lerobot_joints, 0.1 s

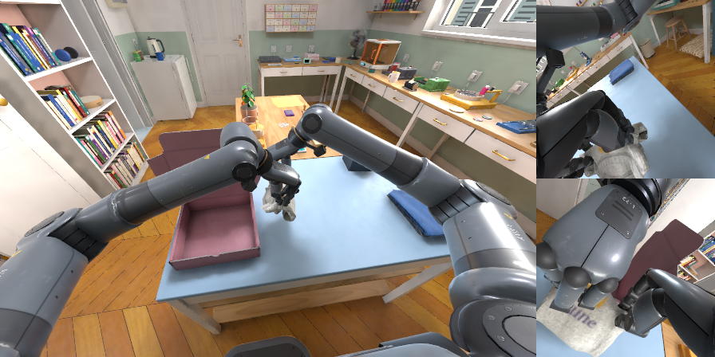R joints 52 58 -39 108 97 -73 -28, 555 -101 183, 0 1 -100, 15 99 1, 6, tips 16 28 124, 24 49 125, 6 51 125, -13 47 121. L joints 62 35 -52 117 77 -71 1, 451 -107 186, -2 -1 -100, -9 100 -1, 0, tips 14 -36 124, 24 -48 124, 6 -53 125, -13 -48 121. Torso joints 579. Base. Head -9 43. Camera 132 -12 579, 72 -11 -68, -15 -99 0
{"right_j1.pos": 52.4, "right_j2.pos": 57.6, "right_j3.pos": -38.6, "right_j4.pos": 107.9, "right_j5.pos": 96.7, "right_j6.pos": -73.0, "right_j7.pos": -28.0, "right_grip.pos": 6, "right_thumb_x.pos": 16.4, "right_thumb_y.pos": 28.2, "right_thumb_z.pos": 124.0, "right_index_x.pos": 23.7, "right_index_y.pos": 49.4, "right_index_z.pos": 124.6, "right_middle_x.pos": 5.6, "right_middle_y.pos": 51.4, "right_middle_z.pos": 125.5, "right_ring_x.pos": -12.6, "right_ring_y.pos": 47.3, "right_ring_z.pos": 121.2, "left_j1.pos": 61.5, "left_j2.pos": 35.0, "left_j3.pos": -52.2, "left_j4.pos": 116.6, "left_j5.pos": 76.9, "left_j6.pos": -71.0, "left_j7.pos": 1.1, "left_grip.pos": 0, "left_thumb_x.pos": 14.1, "left_thumb_y.pos": -36.0, "left_thumb_z.pos": 124.3, "left_index_x.pos": 23.6, "left_index_y.pos": -48.3, "left_index_z.pos": 124.2, "left_middle_x.pos": 5.6, "left_middle_y.pos": -53.0, "left_middle_z.pos": 124.8, "left_ring_x.pos": -12.7, "left_ring_y.pos": -48.5, "left_ring_z.pos": 121.1, "t1.pos": 579.2, "forward.pos": 0.0, "left.pos": 0.0, "turn_left.pos": 0.0, "pan.pos": -8.6, "tilt.pos": 43.0}

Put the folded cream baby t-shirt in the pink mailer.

{"right_j1.pos": 53.2, "right_j2.pos": 56.2, "right_j3.pos": -39.3, "right_j4.pos": 108.5, "right_j5.pos": 96.0, "right_j6.pos": -73.2, "right_j7.pos": -26.8, "right_grip.pos": 0, "right_thumb_x.pos": 19.2, "right_thumb_y.pos": 52.5, "right_thumb_z.pos": 116.4, "right_index_x.pos": 22.8, "right_index_y.pos": 36.1, "right_index_z.pos": 119.1, "right_middle_x.pos": 5.6, "right_middle_y.pos": 43.1, "right_middle_z.pos": 121.0, "right_ring_x.pos": -12.9, "right_ring_y.pos": 47.6, "right_ring_z.pos": 121.2, "left_j1.pos": 60.1, "left_j2.pos": 37.3, "left_j3.pos": -51.5, "left_j4.pos": 119.7, "left_j5.pos": 76.2, "left_j6.pos": -71.1, "left_j7.pos": 2.9, "left_grip.pos": 0, "left_thumb_x.pos": 19.7, "left_thumb_y.pos": -65.8, "left_thumb_z.pos": 111.9, "left_index_x.pos": 22.7, "left_index_y.pos": -33.3, "left_index_z.pos": 117.4, "left_middle_x.pos": 5.6, "left_middle_y.pos": -45.0, "left_middle_z.pos": 120.8, "left_ring_x.pos": -12.2, "left_ring_y.pos": -48.0, "left_ring_z.pos": 121.0, "t1.pos": 579.2, "forward.pos": 0.0, "left.pos": 0.0, "turn_left.pos": 0.0, "pan.pos": -8.7, "tilt.pos": 43.0}
